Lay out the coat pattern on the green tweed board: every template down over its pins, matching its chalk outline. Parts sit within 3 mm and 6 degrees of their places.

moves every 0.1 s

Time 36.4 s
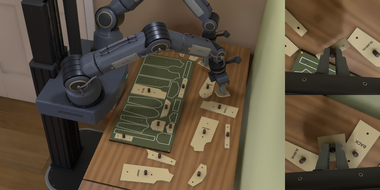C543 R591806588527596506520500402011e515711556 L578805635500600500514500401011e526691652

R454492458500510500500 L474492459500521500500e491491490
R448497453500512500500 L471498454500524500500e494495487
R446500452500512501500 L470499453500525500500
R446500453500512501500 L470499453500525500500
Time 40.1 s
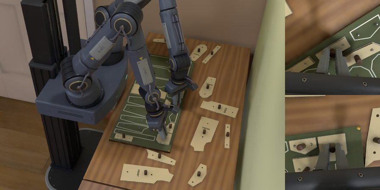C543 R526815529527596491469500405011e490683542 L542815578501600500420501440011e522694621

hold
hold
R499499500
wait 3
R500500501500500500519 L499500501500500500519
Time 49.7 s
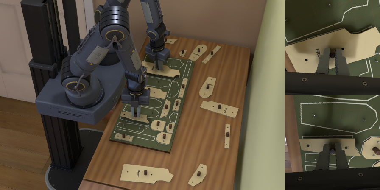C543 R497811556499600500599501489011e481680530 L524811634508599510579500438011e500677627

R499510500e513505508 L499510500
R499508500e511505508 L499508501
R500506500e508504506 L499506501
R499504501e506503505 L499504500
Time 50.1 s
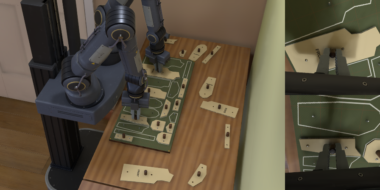C543 R497815555499600499599501489011e485682533 L524815634508599511579500438011e504680623

Re503502502 L499502500
hold
hold
R499500500500500500519 L499500501500500500519
hold
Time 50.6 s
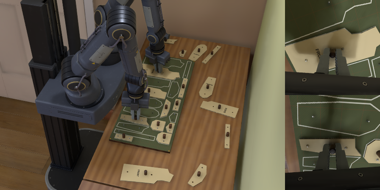C543 R497815555499600499599500489011e486682534 L524815634508599511579500438011e504680623

hold
hold
hold
hold
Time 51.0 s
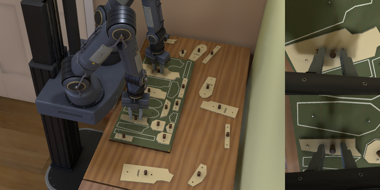C543 R497815555499600499599501489030e486682534 L524815634508599511579500438030e505680623

R500497501 L499497500
R500492501 L499493500
R500485500 L501486502500501500500
R500479499 L504480506499503500500
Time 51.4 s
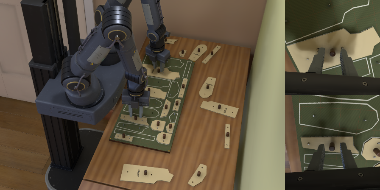C543 R497811555499600499599500489030e482681531 L524811634508599511578500437030e502678625

R503475499500501500500 L511479515499508501500
R507475499500502500500 L519482526498515502500
R510477498500503500500 L529487538498522502500
R512483497500504500500 L536494547497526503500e514503558
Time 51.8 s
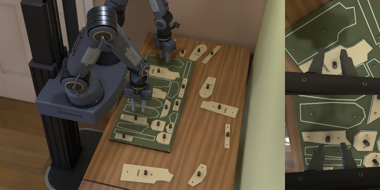C543 R500801554500600499599500485030e471677525 L533805646508600506561500421030e500673645

R513485496500505500500 L540500552498529504500e519510549
R514486495500505500500 L541503554498530504500e521515543
R515485495500505500500 L538505551498530504500e522517538
R514486496500505500500 L531508544499525504500e521518530
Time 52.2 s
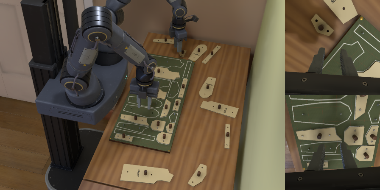C543 R506795553499600500598501478030e467676523 L550806667502600500524499403030e508678664

R512488496500504499500 L523509533500519503500
R509491497500503499500 L514509519500512501500
R505493497 L507506509500506500500
R503496499500501500500 L502504504
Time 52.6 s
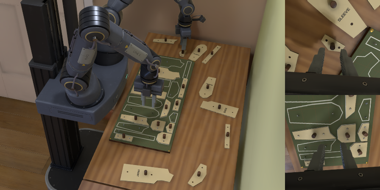C543 R510792551500600499597500475030e465676523 L555810675500600500509500400030e514684670

hold
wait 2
R499499499
hold
L499500499
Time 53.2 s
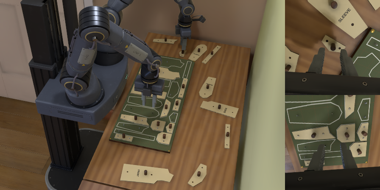C543 R510792551500600499597500474030e465676523 L555810675500600500509500400030e515684670

R499500500
L499499499
hold
hold
L499504499500501500500
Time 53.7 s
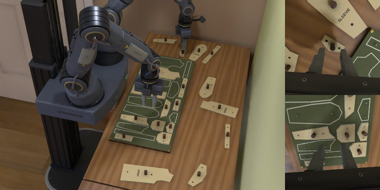C543 R510792551500600499597500474030e465676523 L555810675500600500509500400030e515684670

L499509499
L499513500
L500514500
L499512500
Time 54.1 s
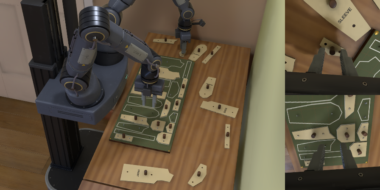C543 R510792551500600499597500474030e465676523 L556816674500600500509500400030e519687670

L499509500
hold
hold
L500499499
hold
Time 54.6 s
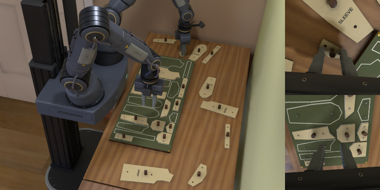C543 R510792551500600499597500474030e465676523 L555818674500600500509500400030e520689670

L500499500500500500470
L499499500
hold
hold
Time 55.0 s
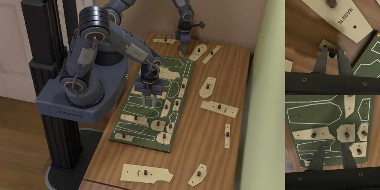C543 R510792551500600499597500474030e465676523 L556818674500600500509500400012e520689670

hold
hold
L499498500
R500500499500501500500 L499493500
R501500496500502500500 L499487499
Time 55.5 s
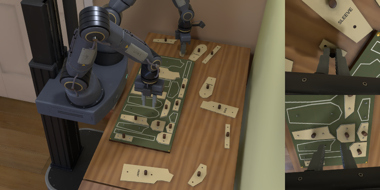C543 R511792551500600499597500474030e466676523 L556817674500600500509500400011e520688670

R505500490500505500500 L498479495
R509501484500508500500 L497474488
R515502477500512500500 L495474476500499500500
R519503471500515499500 L493480463
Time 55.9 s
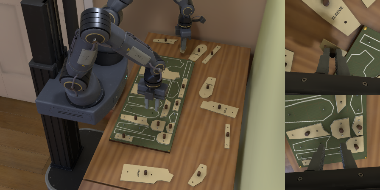C543 R514792546499600499593500464030e467677521 L555808669500600500509500400011e513682668

R522503467500517499500 L491488449500499500500
R523504466500518500500 L489496441500498500500
R524504465500519500500 L488499435500498500500
R524504464500518500500 L489500434
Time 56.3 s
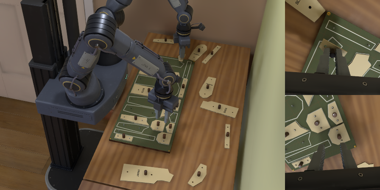C543 R524794532499600500581500441030e471680518 L551805646500600500511500401011e511679656

R523503465500518499500 L488499435499498500500
R523503465500518499500 L488499435
R523503466500518500500 L488499436500498500500
R524503465499518500500 L488500434
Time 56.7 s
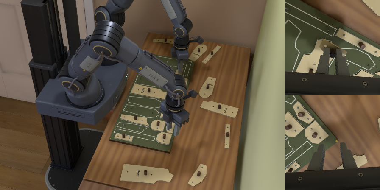C543 R534796517499600500563501422030e476684515 L547805619500600500514500401011e510679639

R523504466499518500500 L489500436499499500500
R523504466499519499500 L488499435499498500500
R523503466500519499500 L488499435
R524504466500518499500 L489500435500498500500
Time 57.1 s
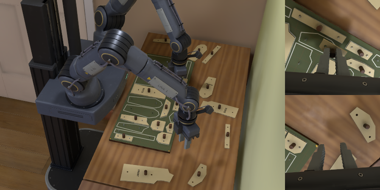C543 R544798503500600500541500409030e483690512 L542805593500600500516500401011e507682622

R524507466500518500500 L489501436
R522512469500517500500 L489503440499499500500
R519516472499515500500 L490504447499499500500
R516519478499512499500 L492506457499499500500
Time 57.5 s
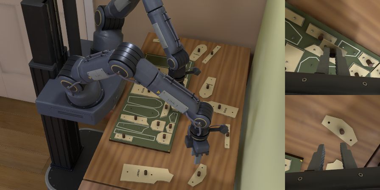C543 R554803489499600500517500401030e491700508 L538806567500600500518500402011e504688607

R511519485499508499500 L495506471
R506516492500505500500 L497505484499499500500
R502510498500502500500 L498503494
R500505500
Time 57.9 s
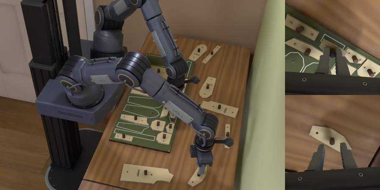C543 R557810485499600500509500400030e496707506 L537808558500600500519500402011e503692601

R499501500
L500500502
hold
hold
hold
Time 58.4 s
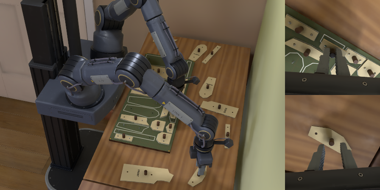C543 R557810485500600500509500400030e496707506 L537809558500600500519500402011e503693601

hold
hold
R499498502 L500499502
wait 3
R500503502 L499502501
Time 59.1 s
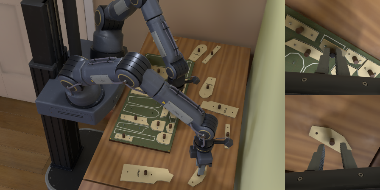C543 R557810485500600500509500400030e495707506 L537809559500600500519500402011e503692601

R500506502 L499505502500499499500
R499510502 L499509502
R499511501 L500510501
R499512501 L500510501
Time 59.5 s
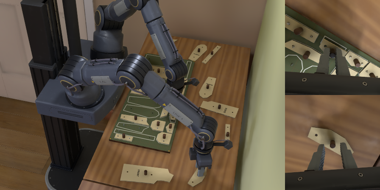C543 R557814485500600500509500400030e497709506 L537812559501600500520500402011e504694600

R500510501 L500508501
R499507501 L499506501
R499503501 L499504501
R499501501
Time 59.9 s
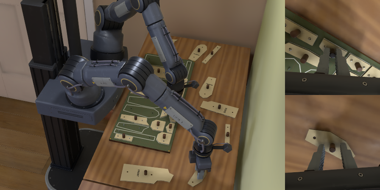C543 R557817485500600500509500400030e498711506 L537815559501600500520500402011e505696598

hold
hold
hold
R500498502500500500470 L499500501500500500519
hold
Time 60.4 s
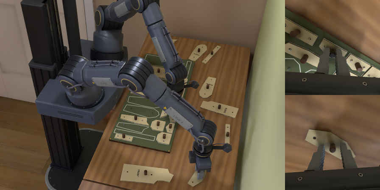C543 R557818485500600500509500400029e498711506 L537815559501600500520500402011e505696598

hold
hold
hold
hold
R499496501 L500496501
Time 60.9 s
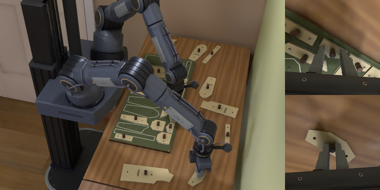C543 R557818485500600500509500400011e498711506 L537815559501600500520500402030e505696598

R499490501 L500492501
R499482504 L501486504
R498475509 L502480509
R497473519500499500500 L507479518
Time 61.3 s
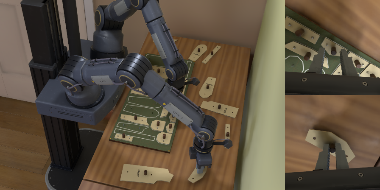C543 R557811487500600500509500400011e496707507 L538810560501600500520500402030e504693601

R495476532500497500500 L514481531500501500500
R493484546500496500500 L522487545
R492492557500496500500 L527494555500501500500
R490498565500496500500 L530498562500502500500
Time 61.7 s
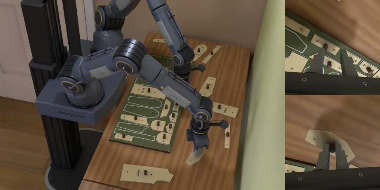C543 R554805504500600500513500401011e493697514 L546805577501600500519500402030e508687613

R490499566500495500500 L530500563500502500500
R490499567500495500500 L531499564500502500500
R490499566500495500500 L530499564500502500500
R490500566500495500500 L530499564
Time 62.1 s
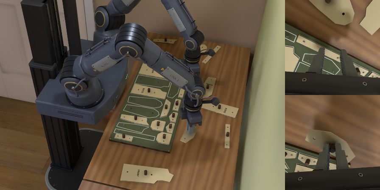C543 R550805531500600499520499402011e494691526 L559805603500600499516499401030e516685630

R490500566501495501500 L530500563501502500500
R490499566501495501500 L531500563501502500500
R490499567500495500500 L531499565500502500500
R490499568500495500500 L531499565
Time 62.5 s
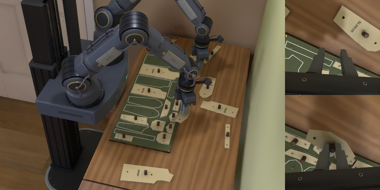C543 R547805558500600499527500404011e496689539 L571805629500600500513500401030e522687645

R490500567500495500500 L531499565500502500500
R489501566501495500500 L531501564501502500500
R490502564501495500500 L529503561501502499500
R491503559501495500500 L527505556
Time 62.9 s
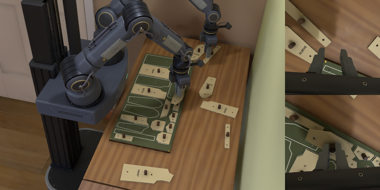C543 R543805586500600500534500406011e498689555 L584805656500600500510500401030e527692658

R492505551500496500500 L524507549500501500500
R494506537500497500500 L517508535500501500500
R495506523 L510508522
R497505510501499500500 L504506509
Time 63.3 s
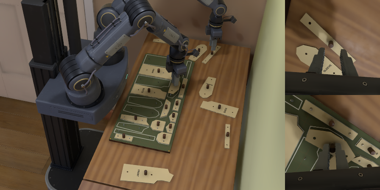C543 R540808602499600499538499408011e500692566 L592809672500600499509499400030e532700666

R499502503 L501503503
R499501500 L500501500
hold
hold
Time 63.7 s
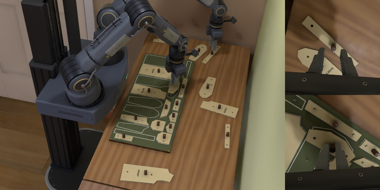C543 R540809603499600500539500408011e501693567 L593810673500600500509500400030e533701666

hold
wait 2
R499500498 L498498497
hold
R499499498
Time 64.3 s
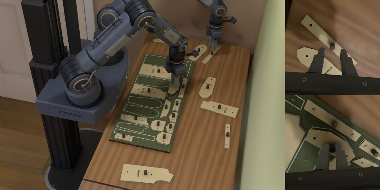C543 R540809603499600500539500408011e501693566 L593810673500600500509500400030e533700666

hold
hold
R498502499500500499500 L499502499
R498505499 L499506499
R498509500 L499510499
